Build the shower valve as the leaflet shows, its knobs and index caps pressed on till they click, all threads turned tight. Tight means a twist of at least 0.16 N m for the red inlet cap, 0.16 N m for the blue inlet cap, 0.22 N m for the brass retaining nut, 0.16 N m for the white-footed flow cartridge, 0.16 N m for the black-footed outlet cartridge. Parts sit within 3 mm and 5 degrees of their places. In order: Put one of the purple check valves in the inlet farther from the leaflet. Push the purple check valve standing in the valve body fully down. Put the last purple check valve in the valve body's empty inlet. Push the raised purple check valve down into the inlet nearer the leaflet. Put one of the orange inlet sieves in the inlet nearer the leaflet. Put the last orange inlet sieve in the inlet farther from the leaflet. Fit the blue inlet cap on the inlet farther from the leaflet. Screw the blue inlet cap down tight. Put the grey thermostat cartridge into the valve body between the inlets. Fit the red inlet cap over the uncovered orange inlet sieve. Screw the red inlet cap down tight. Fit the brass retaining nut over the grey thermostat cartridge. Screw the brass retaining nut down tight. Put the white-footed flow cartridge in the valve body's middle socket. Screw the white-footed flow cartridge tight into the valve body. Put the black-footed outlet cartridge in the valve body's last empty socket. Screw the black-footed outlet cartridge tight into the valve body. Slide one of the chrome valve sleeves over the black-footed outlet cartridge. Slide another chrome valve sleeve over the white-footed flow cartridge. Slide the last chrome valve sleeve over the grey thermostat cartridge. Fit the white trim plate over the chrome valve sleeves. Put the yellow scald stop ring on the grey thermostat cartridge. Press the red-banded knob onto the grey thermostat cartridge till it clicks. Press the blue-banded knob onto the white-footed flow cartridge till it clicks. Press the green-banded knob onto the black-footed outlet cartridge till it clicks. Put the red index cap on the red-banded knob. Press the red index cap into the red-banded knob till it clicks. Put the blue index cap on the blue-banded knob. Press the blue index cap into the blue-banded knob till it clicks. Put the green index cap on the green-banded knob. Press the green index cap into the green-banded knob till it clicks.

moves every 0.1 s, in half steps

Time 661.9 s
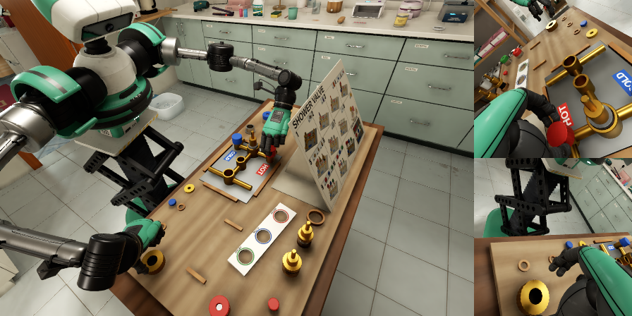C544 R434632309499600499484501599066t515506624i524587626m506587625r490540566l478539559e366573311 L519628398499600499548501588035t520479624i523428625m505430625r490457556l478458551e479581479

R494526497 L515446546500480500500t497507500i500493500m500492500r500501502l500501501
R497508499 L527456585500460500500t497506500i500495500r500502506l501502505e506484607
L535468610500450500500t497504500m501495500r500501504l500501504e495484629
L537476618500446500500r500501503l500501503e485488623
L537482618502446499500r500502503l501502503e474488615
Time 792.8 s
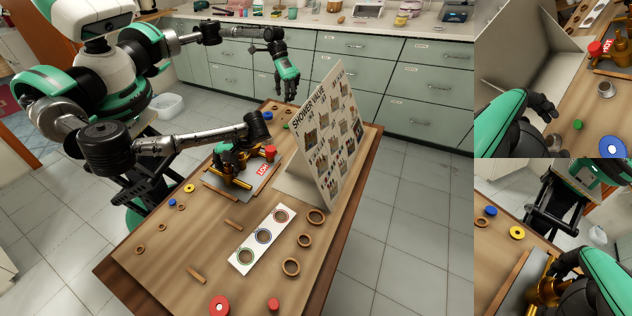C544 R483633375501600499420501560040t515519625i524574626m506574626r490540566l478539560e428573340 L537615455501600500458500591047t515485624i523423625m506422625r490460566l479461559e466573532

R499500498501542502500t501511498i500493499m500493498r500500499l501501499e476498472
R500500500500580500500t502522495i499488497m499488496r500500497l501500497
R499500498500600500500t503529492i498485497m499485495l501500497e433496431
R499500498502606499500r500500497l501500497
R500500500502608499500t504529491i498484496m500484495r500500497l501500497
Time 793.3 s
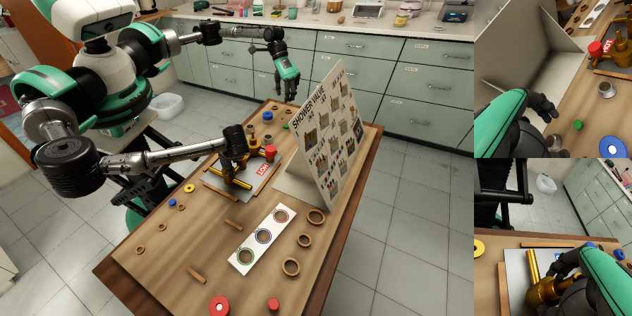C544 R483633375500600499484501599036t514521624i523572626m506572625r490540563l479539556e416572328 L537615455501600500458500591047t515485624i523423625m506422625r490460566l479461559e466573532

R500500500501608497500r500500497e416484442
R500500500501606497500r500500497l500500498
R497500499502602499500e436466468
R498498501502592499500m499485495r500501497l500501498
R498500501502580499500e468454490
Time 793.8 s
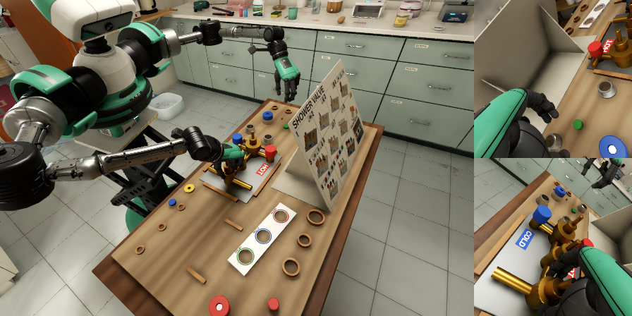C544 R483633375500600500568500573036t515521624i524572625m506572625r490540558l479540553e398565317 L537615455501600500458500591047t515485624i523423625m506422625r490460566l479461559e466573532

R498500501500574500500
R498500501500570500500r499501498l500501499e490482498
R498500501500570500500
R498500501500572500500
R498500501500584500500r500502499l500501499
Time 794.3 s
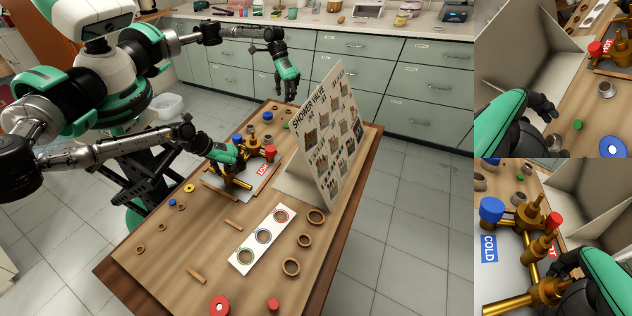C544 R482633375500600501599500517036t515521624i524572625m506572626r490542556l479541551e396560317 L537615455501600500458500591047t515485624i523423625m506422625r490460566l479461559e466573532

R500498500500596500500
R501498502497602499500
R501498502497604499500e577496543
R501498502500592500500
R501498502498574501500
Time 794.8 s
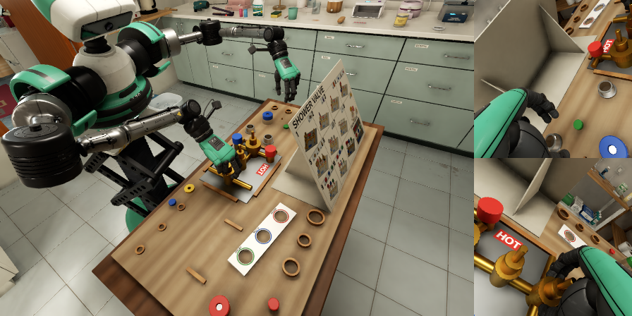C544 R483633375500600501576500435036t515521624i524572625m506572625r490543556l478542551e411561325 L537615455501600500458500591047t515485624i523423625m506422625r490460566l479461559e466573532

R500498500498564501500
R500498500498560501500e544502536
R501498502498560501500
R500498500500560500500
R500498500500560500500
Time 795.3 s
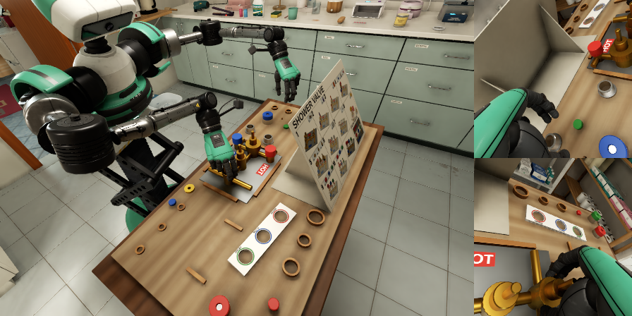C544 R483633375501600501531500405036t511521624i524571625m506572626r490543556l478542551e422564334 L538615455500600500458500591047t515485624i523423625m506422625r490460566l479461559e466573532

R498498501501558502500t509529492e532504535
R498498501501546502500e526490532
R497498499500532500500e516484523
R497498499500524500500t512529491m500484494e512484519
R498498501500500500500e500500500
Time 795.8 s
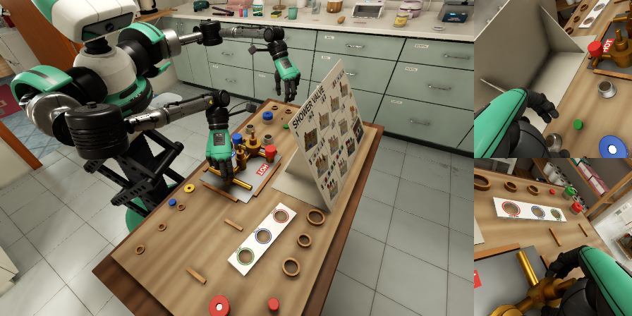C544 R483633375500600500499500400035t510521624i525571625m507572626r490543556l478542551e428562341 L538615455500600500458500591047t515485624i523423625m506422625r490460566l479461559e466573532

Rt514529491
hold
hold
hold
Rt512528492m499485495 L503502501
Rt506514498i498493499m499493498 L515512499
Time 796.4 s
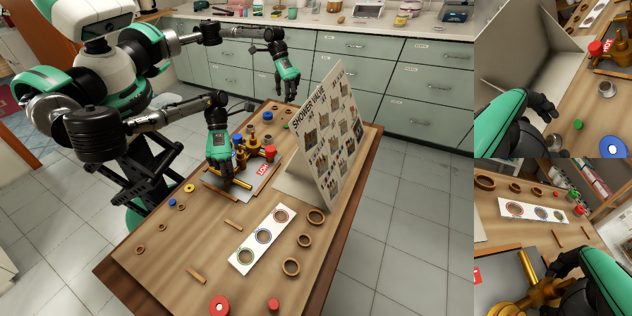C544 R483633375500600500504500400035t512521624i525571625m507572625r490543556l478542551e427563340 L538615455501600500458500591047t515485624i523423625m506422625r490460566l479461559e466573532

Rt500499500i500501500m501500500 L533524499
R500498500500500500500m500501500 L552540496
R500494500t500499500i500502500m500501500 L565552495
R500474500t500499500i500502500m500502500e497470504 L565556495500498500500
R500444500t500497500i500503500m500503500e494448505 L559554496
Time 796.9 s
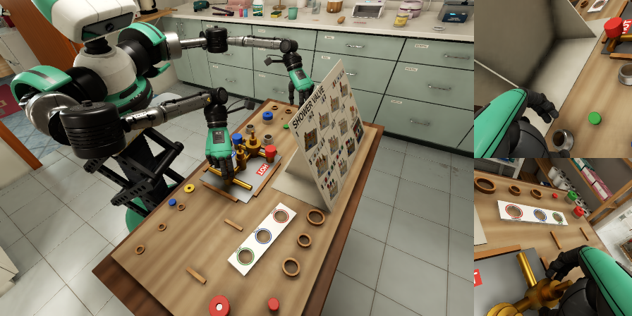C544 R483631375501600500504500400041t512518624i525574626m507574626r490543556l478542551e427560340 L551626454500600500458500591047t515485624i523423625m506422625r490460566l479461559e472578521

R498414496t502492500i500508500m500508500r500499502l500499501e486436503 L546546498
R495400487500496500500t502488500i499512500m500512500r500498506l501498505e476440492 L529538499
R488420447500480500500t503489500i499512500m500511499r500499504l500498504e446458456 L515518499
R480456405501464502500r500497504e415482423
R477480381501458502500r500498504l501498503e397498414
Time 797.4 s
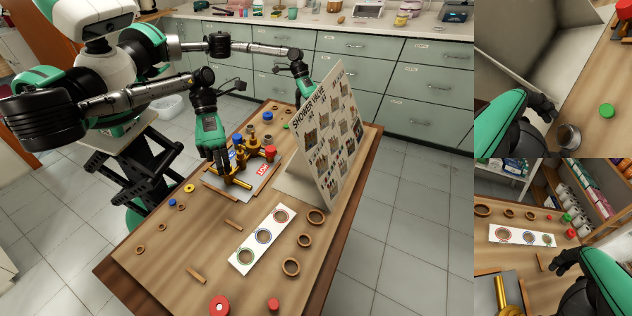C544 R480611361500600501522501402068t515505624i524588626m507588625r490540561l478540555e415548332 L559634454500600500458500591047t515485624i523423625m506422625r490460566l479461559e476581512

R476492377500456500500e385512418
R476496380498456501500e383520430
R476496380498456501500r500500502l500500501e379532441
R476502380500456500500r500501501e381542454
R477508381499456498500r500501501l500501501e391544469
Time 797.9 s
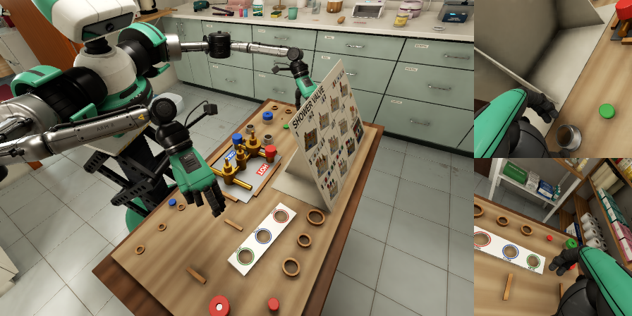C544 R474611329500600501559501419069t515504624i524588626m507588625r490540565l479538558e384555315 L559633454501600500457500591047t515485624i523423625m506422625r490460566l479461559e475581512

R480522402497464499500r500501501e416538481
R485534429497474499500l500501501
R492524463500486500500
Rl500500501
R500500500
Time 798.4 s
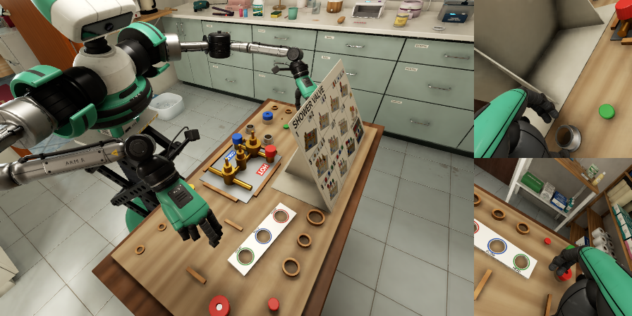C544 R471616316500600501572501430069t515504624i524589626m507588625r490540566l479539559e370561312 L559634454500600500458500591047t515485624i523423625m506422625r490460566l479461559e475581512

hold
hold
hold
L500518500
L500536500
L500538500
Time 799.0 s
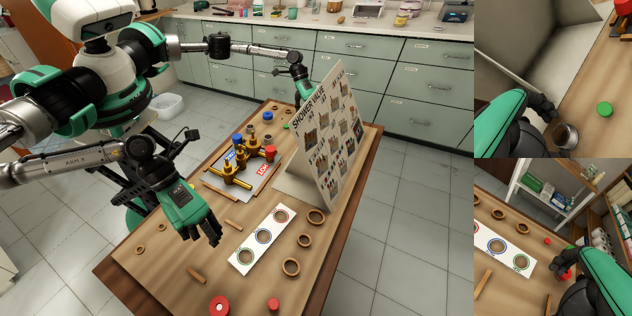C544 R471616316500600501571501430069t515504624i524589626m507588625r490540566l479539560e371561312 L559637454500600500458500591047t515485624i523423625m506422625r490460566l479461559e475582512

L500526500
L500512500
hold
L498500501
hold
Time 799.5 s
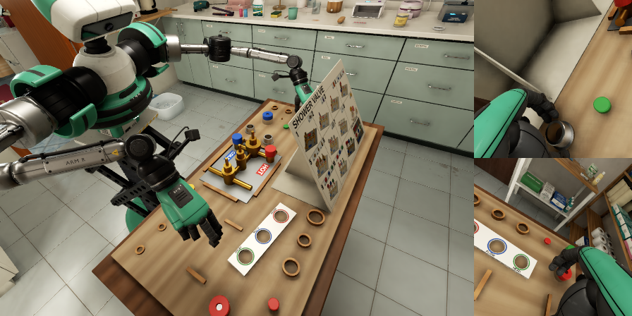C544 R471616316500600501571501430069t515504624i524589626m507588625r490540566l479539560e371561312 L559641454501600500458500591047t515485624i523423625m506422625r490460566l479461559e475584511

L500500500
hold
Lt500497500i501502500m500503500
Lt500495500i501504500m500505500
Lt500495500i500504500m500505500
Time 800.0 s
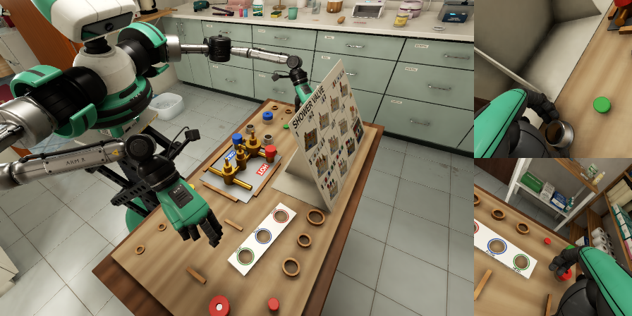C544 R471616316500600501571501430069t515504624i524589626m507588625r490540566l479539560e371561312 L559641454501600500458500591043t515482624i524425625m506425625r490460566l479461559e475584511

Lt500495500i500504500m500505500
Lt500496500i500504500m500505500
Lt500496500i500504500m500505500
Lt500496500i500504500m500505500
Lt499500500i500504500m500501500
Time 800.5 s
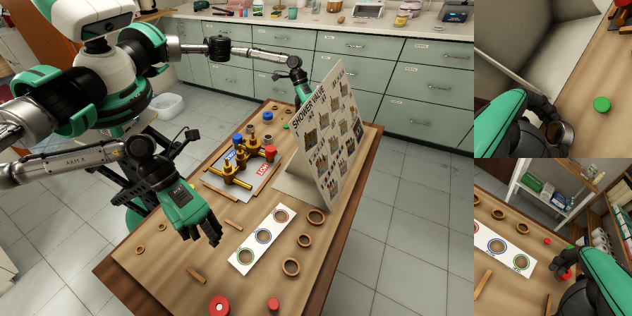C544 R471616316500600501571501430069t515504624i524589626m507588625r490540566l479539560e371561312 L559641454501600500458500591032t515477625i524430625m506431626r490460566l479461559e475584511

Lt500497499i500501500m500502499
Lt500492498i499502499m500503498r500500499l500500499
Lt501486497i499503499m500506498r500500497l501500497
Lt501486497i499505499
L497496499m500507498r500500497l501499497
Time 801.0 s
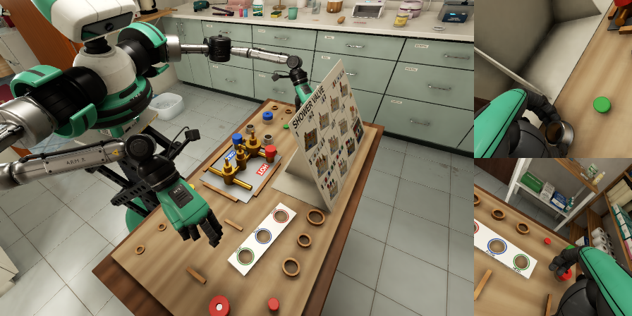C544 R471616316500600501571501430069t515504624i524589626m507588625r490540566l479539560e371561312 L559641454501600500458500591030t515476624i523431625m506432625r490460564l479461557e475584511

L491482491500504500500i499506499r500500497l501500498
L481464481500506500500l500500498
L461452460r500500497l500500498
L440448441e493472531
L425450426r500499497l500499498e495470525
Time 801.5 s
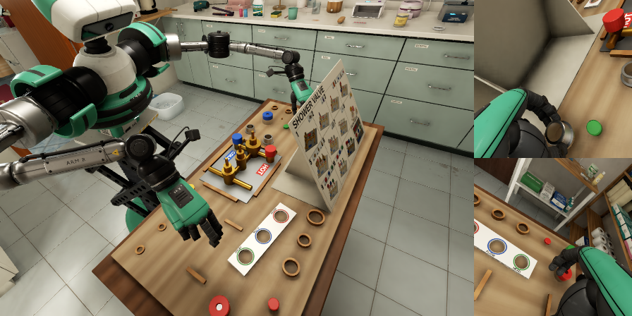C544 R471616316500600501571501430069t515504624i524589626m507588625r490540566l479539560e371561312 L551632446501600500460500592029t515476624i523431625m506432625r490460560l479460554e474580516

L422452419
L421454417
L419454418r499499498l500499499
L419456418499498503500
L419456418e509474479
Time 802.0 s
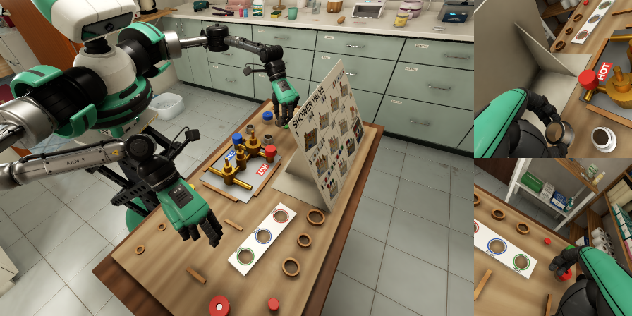C544 R471616316500600501571501430069t515504624i524589626m507588625r490540566l479539560e371561312 L532621426500600500460500592029t515476624i523431625m506432625r490459557l479459552e475575516

L419456418
L419454418500500500500r500498499l500500499
L419454418
L421454417e513472448
L421456417e512468442
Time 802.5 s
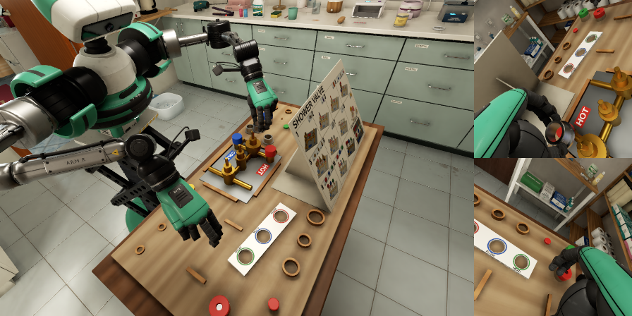C544 R471616316500600501571501430069t515504624i524589626m507588625r490540566l479539560e371561312 L508608402500600500459500591029t515476624i523431625m506432625r490457556l478459551e478568506

L419458418500498500500e510470436
L416466417e507474431
R500498500 L419476418e503478428
L432510430e502494434
L447540446e500506448
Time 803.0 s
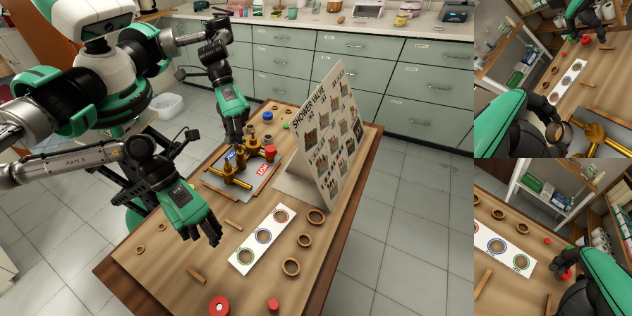C544 R471616316500600501571501430069t515504624i524589626m507588625r490540566l479539560e371561312 L487602381500600501458500591029t515476624i523431625m506432625r490457556l478459551e480562487

L469552471e501518472
L487544489
L497528499
hold
hold
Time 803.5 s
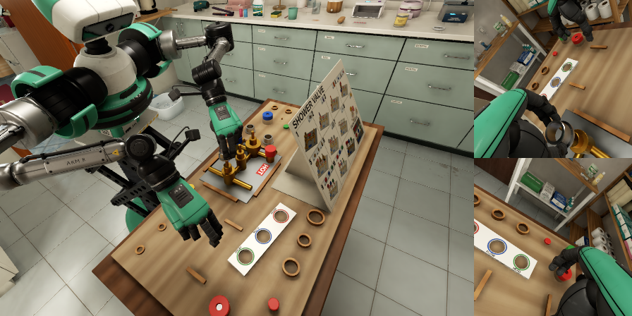C544 R471616316500600501571501430069t515504624i524589626m507588625r490540566l479539560e371562312 L483612377500600500458500591029t515476624i523431625m506432625r490457556l478459551e480565484

hold
L500502500499500498500
L500506500496500497500
L500512500496500497500
L500518500
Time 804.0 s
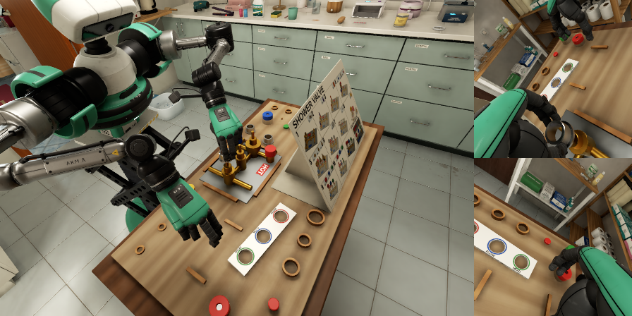C544 R471616316500600501571501430069t515504624i524589626m507588625r490540566l479539560e371562312 L483614376502600499458502591029t515476624i523431625m506432625r490457556l478459551e480566484

L500526500
L500532500
L500532500
L498526501
L498524501
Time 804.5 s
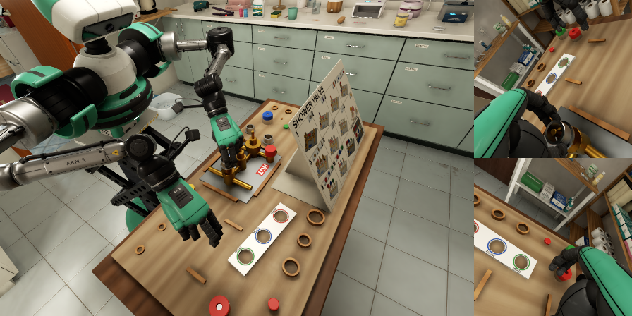C544 R471616316500600501571501430069t515504624i524589626m507588625r490540566l479539560e371562312 L483621376502600499458502591029t515476624i523431625m506432625r490457556l478459551e480570484

L498526501
L501528502
L500526500e499504498
L500516500
hold
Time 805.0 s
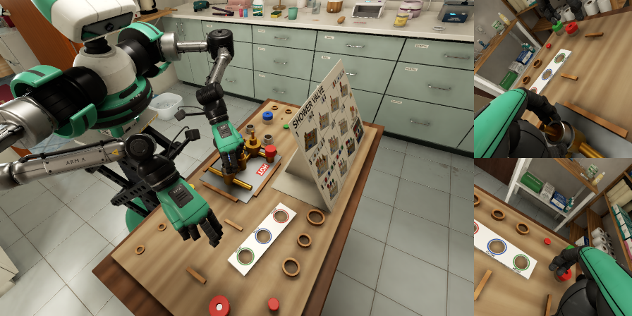C544 R471616316500600501571501430069t515504624i524589626m507588625r490540566l479539560e371561312 L483627376502600499458502591029t515476624i523431625m506432625r490457556l478459551e480572484

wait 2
Lt500491498i500505499m499505499
Lt500497500i500501500m500502500
L500500500502498499500t500501500i500499500m500499500
Lt500501500i500499500
L500502500500498500500t500502500i500498500m500498500
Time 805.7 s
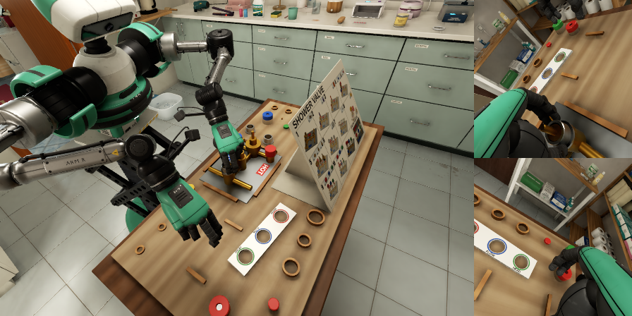C544 R471616316500600501571501430069t515504624i524589626m507588625r490540566l479539560e371561312 L483627376502600499457501590032t515477624i524430625m506431625r490457556l478459551e480572484

L500496500t500502500i500497500m500497500
L500474500t500506500i500494500m500493500r500501501l500501501
L501446502t500506500i500494500m500493500r500501502
L501422511r500502506l500501504
L507410526r500501504l501501504
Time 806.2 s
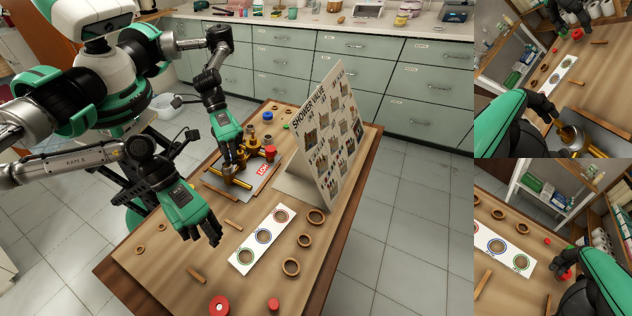C544 R471616316500600501571501430069t515504624i524589626m507588625r490540566l479539560e371561312 L484615378502600499457502590046t515484624i524423625m506423626r490459560l478460553e480568485

L518432561r500501507l501501506e498472562
L527466594r500501505e494488593
L533494611501500502500r500502503l501500504e487502606
L534510613r500500502e479510610
L534518613r500500501e470514606
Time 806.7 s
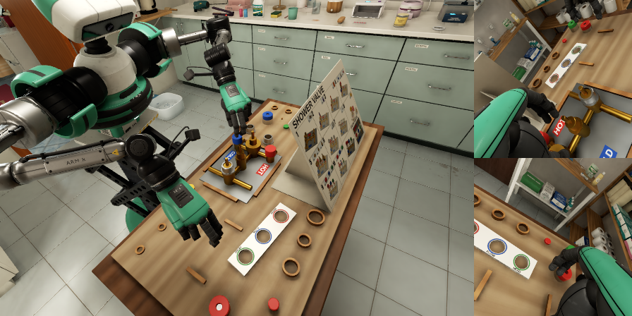C544 R471616316500600501571501430069t515504624i524589626m507588625r490540566l479539560e371562312 L491610403502600499457502590047t515484624i524422625m506423626r490460566l479461559e477565508

L531522612e462516601
L531522612502502504500e455514596
L533524611
L533530607
L529546600503500501500
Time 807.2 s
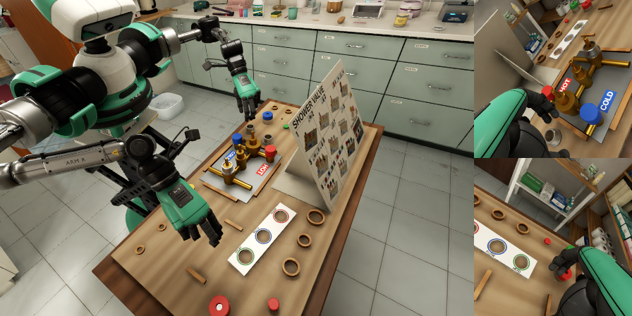C544 R471616316500600501571501430069t515504624i524589626m507588625r490540566l479539560e371561312 L500617433500600499458501591047t515484624i524422625m506423626r490460566l479461560e465570533

L525562582
L518574561
L510570536
L506554515
L502530504
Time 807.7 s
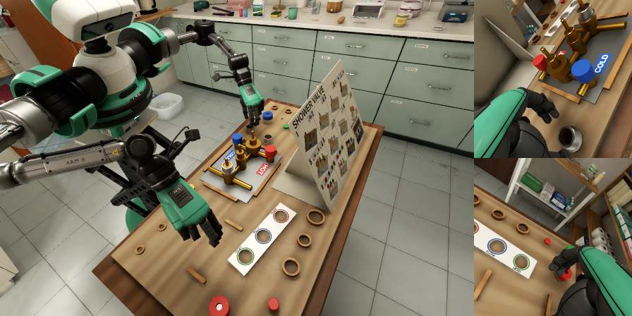C544 R471616316500600501571501430069t515504624i524589626m507588625r490540566l479539560e371561312 L503633444500600500458500591047t515484624i524422625m506423626r490460566l479461560e457575542

hold
hold
hold
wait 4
L500518500
L500536500
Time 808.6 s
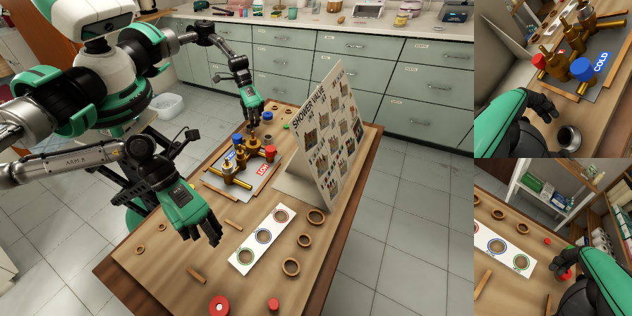C544 R471616316500600501571501430069t515504624i524589626m507588625r490540566l479539560e371561312 L503635444500600500458500591047t515484624i524422625m506423626r490460566l479461560e457575541

L498538501
L500526500
L500514500
Le502494499
hold
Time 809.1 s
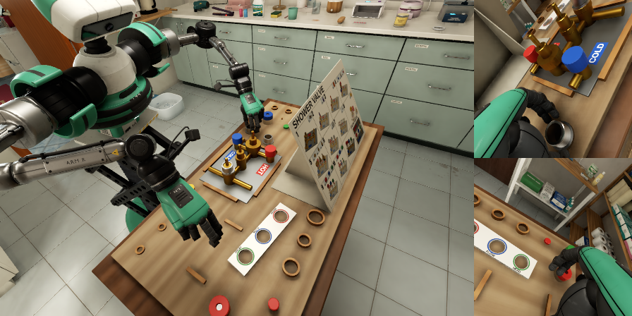C544 R471616316500600501571501430069t515504624i524589626m507588625r490540566l479539560e371561312 L503641444500600500458500591047t515484624i524422625m506423626r490460566l479461560e458577541

hold
Lt500497500i500503500m500503500
Lt500495500i500505500m500506500
Lt500495500i500505500
Lt500495500i500505500m500506500
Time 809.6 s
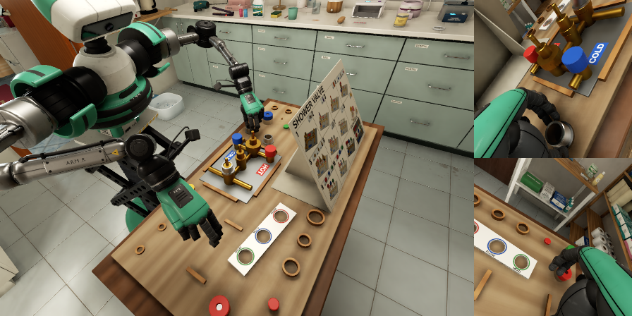C544 R471616316500600501571501430069t515504624i524589626m507588625r490540566l479539560e371561312 L503641444500600500458500591038t515480624i524427625m506428626r490460566l479461560e458576541

Lt500496500i500505500m500506500
Lt500496500i500505500m500506500
Lt500501500i500505500m500501500
Li500506500m500500499
Lt500494499i500502500m500503499
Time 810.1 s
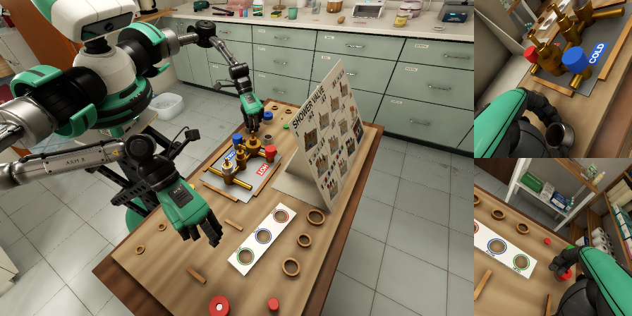C544 R471616316500600501571501430069t515504624i524589626m507588625r490540566l479539560e371561312 L503641444500600500458500591032t515480625i524433626m506432626r490460566l479461560e458576541

Lt501487498i499502499m500506498r500500497l500500498
L499496498t501489498m500505499
L497478490500498500500t501490498i499503499r500500497l501500497
L495456478500496500500i500504499m500505498r500500497
L491436453i500505499m500506498r500500497l501500498
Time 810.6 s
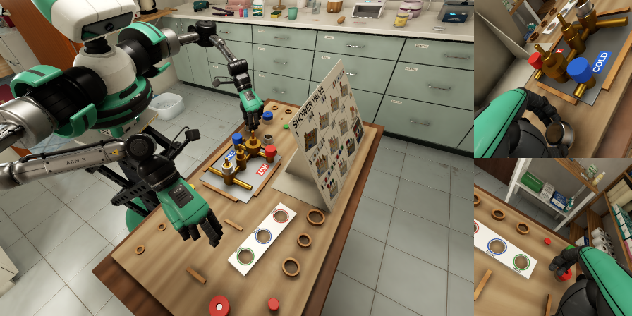C544 R471616316500600501571501430069t515504624i524589626m507588625r490540566l479539560e371561312 L502635441500600500456500590030t515477624i524432626m506433625r490460562l479460556e459575540

L487426428t500490498r500500497l500500498
L484422409r500500497l500500498
L481422404l500500498e552472428
L480422402500502500500r500499497l500499498e550466422
L480420402l500499498
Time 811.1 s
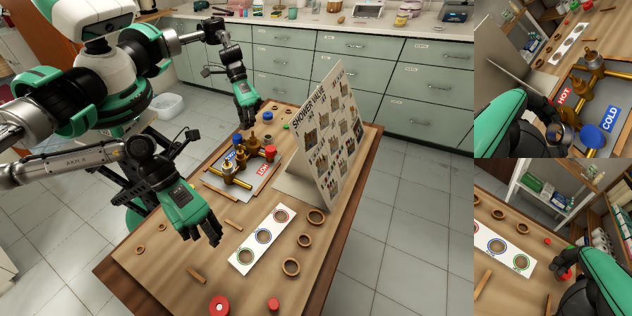C544 R471616316500600501571501430069t515504624i524589626m507588625r490540566l479539560e371562312 L499617419500600500457500590030t515477624i524433626m507433625r490460558l479460553e471569524

L481424399l500499498
L481434399
L482470405500502500500r499499499l500499499e523480414
L485508420e515494429
L490534451e508508455
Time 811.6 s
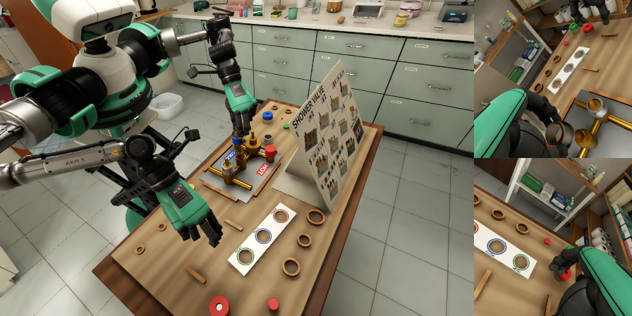C544 R471616316500600501571501430069t515504624i524589626m507588625r490540566l479539560e371561312 L494606392500600501458499591030t515477624i524433626m507433625r490459556l478458551e479564500

L494544480497500499500t501487497i499505498m499507497r500498499e503518485
L499528498i499506498
hold
Lm500507498
L500500500
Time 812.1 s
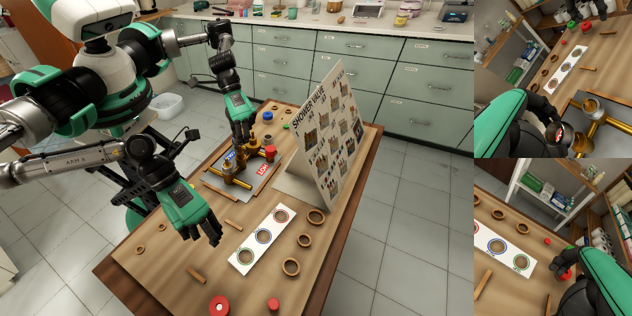C544 R471616316500600501571501430069t515504624i524589626m507588625r490540566l479539560e371561312 L493611391500600500458500591029t515477624i524433625m506433625r490457556l478458551e479566498

hold
hold
hold
L501500502
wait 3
L500502500
L500506500498500501500
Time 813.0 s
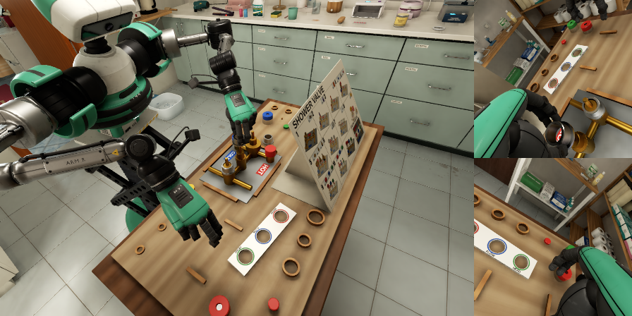C544 R471616316500600501571501430069t515504624i524589626m507588625r490540566l479539560e371561312 L494612391500600500458500591029t515477624i524433625m506433625r490457556l478458551e479566498

L500514500
L500518500
L500526500
L500532500
L498532501
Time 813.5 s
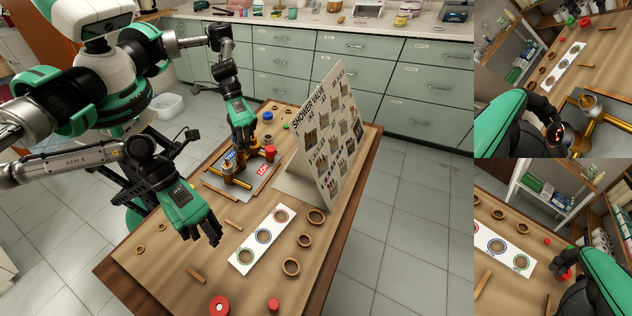C544 R471616316500600501571501430069t515504624i524589626m507588625r490540566l479539560e371561312 L494618391499600499458501591029t515477624i524433625m506433625r490457556l478458551e479569499

L498528501
L500524500
L500524500
L500526500
L500526500
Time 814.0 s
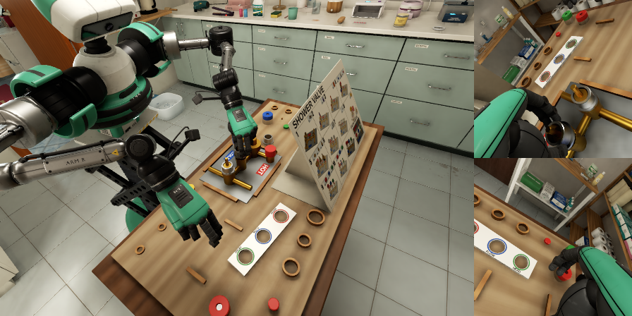C544 R471616316500600501571501430069t515504624i524589626m507588625r490540566l479539560e371561312 L494624391500600499458501591029t515477624i524433625m506433625r490457556l478458551e479573499

L500516500
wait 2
Lt500490498i499504499m500506498
Lt500497500i500501500m500502500
L500502500500498500500t500501500i500499500m500499500
Lt500501500i500499500
